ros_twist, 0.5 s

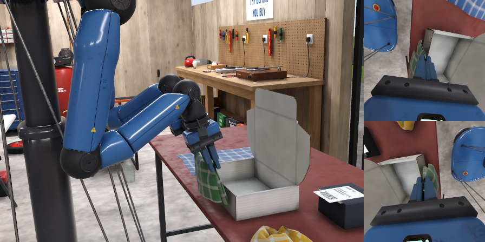R 334 -156 160, 31 0 -95, -95 0 -31, 9. L 332 19 160, 31 1 -95, 95 0 31, 4. Base. Camera -13 -1125 527, 25 94 -22, 96 -27 -5

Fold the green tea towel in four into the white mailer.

right_twist: {linear: {x: 0.108, y: 0.024, z: -0.009}, angular: {x: 0.00, y: 0.04, z: 0.00}}
right_gripper: {position: 0.005}
left_twist: {linear: {x: 0.107, y: 0.026, z: -0.009}, angular: {x: -0.01, y: 0.02, z: 0.00}}
left_gripper: {position: 0.000}
cmd_vel: {linear: {x: 0.000, y: 0.000}, angular: {z: 0.000}}
